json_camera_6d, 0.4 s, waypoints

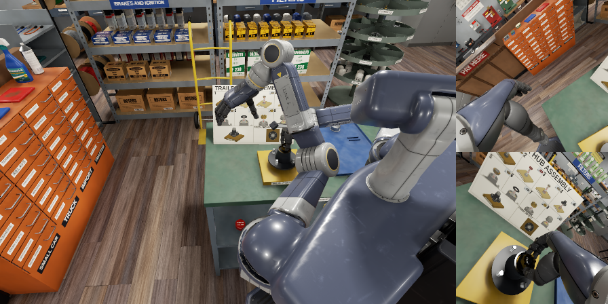R 248 -30 993, 1 73 68, -1 -68 73, 24, tips 14 25 124, 24 64 125, 6 63 125, -10 43 55, -22 42 50. L 33 -116 758, 9 67 74, 100 -5 -8, 96, tips 15 12 123, 21 -106 124, 4 -106 125, -13 -107 122, -28 -104 102. Base. Camera 813, -2 -73 -69
{"right": {"position": [0.248, -0.030, 0.993], "rotation": [-1.000, 0.012, 0.000, -0.008, -0.683, 0.731], "gripper": 0.024, "thumb": [0.014, 0.025, 0.124], "index": [0.024, 0.064, 0.125], "middle": [0.006, 0.063, 0.125], "ring": [-0.010, 0.043, 0.055], "little": [-0.022, 0.042, 0.050]}, "left": {"position": [0.033, -0.116, 0.758], "rotation": [0.016, -0.739, 0.673, 0.995, -0.051, -0.080], "gripper": 0.096, "thumb": [0.015, 0.012, 0.123], "index": [0.021, -0.106, 0.124], "middle": [0.004, -0.106, 0.125], "ring": [-0.013, -0.107, 0.122], "little": [-0.028, -0.104, 0.102]}, "base": [0.000, 0.000, 0.000]}

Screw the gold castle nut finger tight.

{"right": {"position": [0.247, -0.029, 0.992], "rotation": [-0.670, -0.502, 0.546, 0.742, -0.471, 0.477], "gripper": 0.009, "thumb": [0.017, 0.043, 0.119], "index": [0.022, 0.052, 0.122], "middle": [0.006, 0.053, 0.121], "ring": [-0.010, 0.044, 0.055], "little": [-0.022, 0.042, 0.050]}, "left": {"position": [0.033, -0.116, 0.758], "rotation": [0.016, -0.740, 0.672, 0.995, -0.052, -0.081], "gripper": 0.096, "thumb": [0.015, 0.012, 0.123], "index": [0.021, -0.106, 0.124], "middle": [0.004, -0.106, 0.125], "ring": [-0.013, -0.107, 0.122], "little": [-0.028, -0.104, 0.102]}, "base": [0.000, 0.000, 0.000]}
